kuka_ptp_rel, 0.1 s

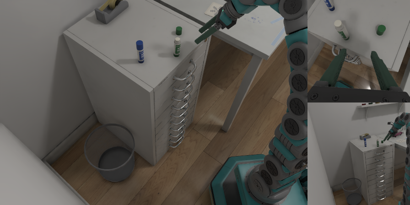R joints 72 5 3 11 26 34 142, 318 -442 853, 58 -14 -80, -40 -91 -12, 58. Torso joints 110. Camera 539 278 1546, -3 -54 -84, -100 8 -2

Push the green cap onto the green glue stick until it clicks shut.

PTP_REL {A1 0.67, A2 1.00, A3 -1.29, A4 -1.29, A5 -0.81, A6 0.24, A7 4.26}
